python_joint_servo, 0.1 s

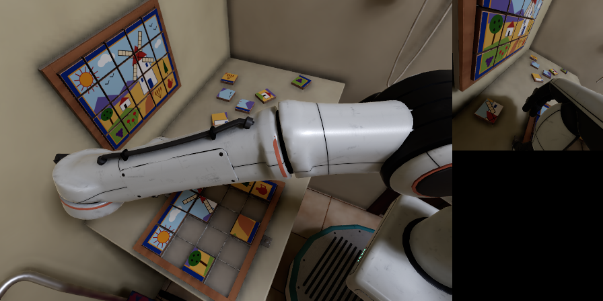R joints -41 42 67 -70 101 95, 662 317 903, 16 1 -99, 27 -96 3, 67, tips 21 22 177, 34 110 178, 9 110 178, -14 57 94, -31 56 84. Torso joints 421. Base. Camera 291 412 1437, 46 -39 -79, -72 -69 -8
arm.servo_j([-0.711, 0.728, 1.169, -1.221, 1.770, 1.660])
arm.gripper.move(0.067)
arm.move_thumb(0.021, 0.022, 0.177)
arm.move_index(0.034, 0.110, 0.178)
arm.move_middle(0.009, 0.110, 0.178)
arm.move_ring(-0.014, 0.057, 0.094)
arm.move_little(-0.031, 0.056, 0.084)
torso.move(0.421)
base.move(0.000, 0.000, 0.000)

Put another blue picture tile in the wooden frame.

arm.servo_j([-0.684, 0.810, 1.047, -1.242, 1.712, 1.679])
arm.move_middle(0.009, 0.111, 0.178)
arm.move_ring(-0.014, 0.057, 0.093)
arm.move_little(-0.030, 0.056, 0.085)
